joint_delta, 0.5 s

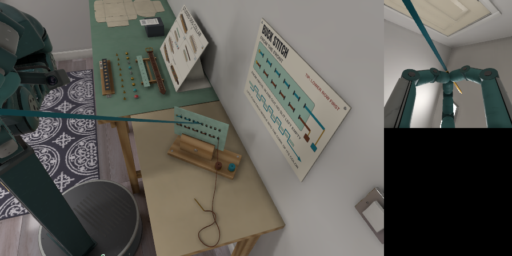R joints 123 103 66 26 -102 -2, -178 -584 775, -14 -94 31, -1 31 95, 0, tips 0 -5 138, 10 6 138, -6 3 138. Torso joints 579. Base. Camera -194 -753 889, 56 37 -74, 59 -81 4

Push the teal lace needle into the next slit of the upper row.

R500491513498498503506t500515487i481489483m519489483 T464 B500500500
